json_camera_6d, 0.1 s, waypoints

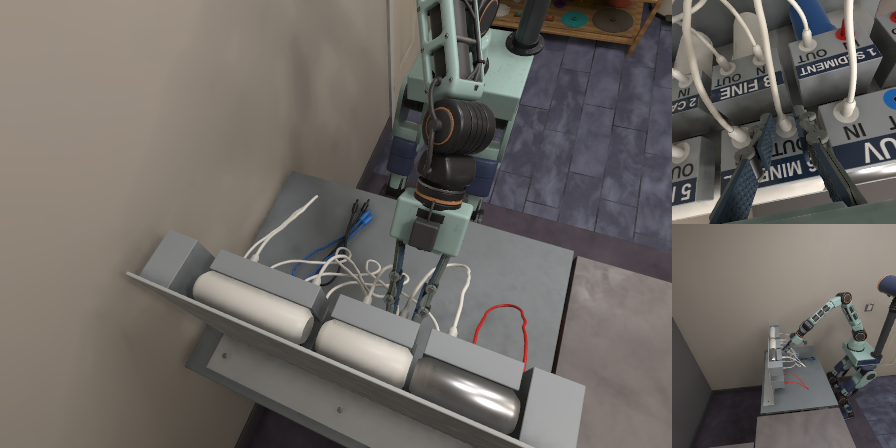R 105 132 611, -17 90 39, 91 30 -30, 26. Base. Camera 948, -14 -47 -87
{"arm": {"position": [0.105, 0.132, 0.611], "rotation": [0.389, -0.306, 0.869, 0.906, 0.300, -0.299], "gripper": 0.026}, "base": [0.000, 0.000, 0.000]}

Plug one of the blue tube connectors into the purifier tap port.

{"arm": {"position": [0.109, 0.106, 0.609], "rotation": [0.393, -0.302, 0.868, 0.904, 0.298, -0.306], "gripper": 0.025}, "base": [0.000, 0.000, 0.000]}
